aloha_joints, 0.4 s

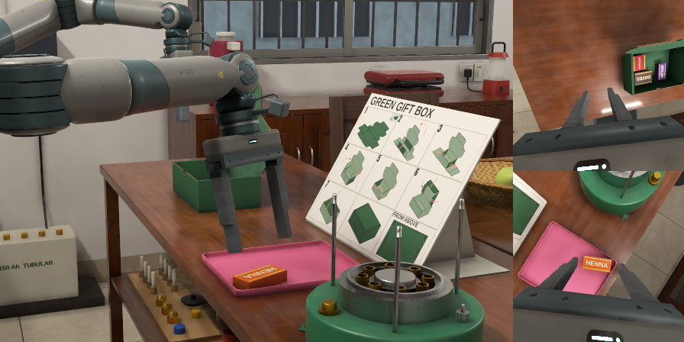R joints 101 74 -99 103 78 -91 93, 559 -571 84, 11 -23 -97, -90 -43 0, 99. L joints 116 45 -113 94 114 -77 45, 633 263 162, 1 -17 -99, 3 -99 17, 44. Torso joints 554. Camera 175 -1673 439, 32 93 -21, 95 -32 0
[2.029, 0.788, -1.979, 1.649, 1.998, -1.352, 0.791, 0.35, 1.759, 1.299, -1.732, 1.804, 1.360, -1.590, 1.626, 0.78, 0.554]

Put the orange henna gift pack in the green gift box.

[2.029, 0.788, -1.979, 1.649, 1.998, -1.351, 0.791, 0.35, 1.742, 1.298, -1.736, 1.802, 1.354, -1.571, 1.627, 0.78, 0.554]
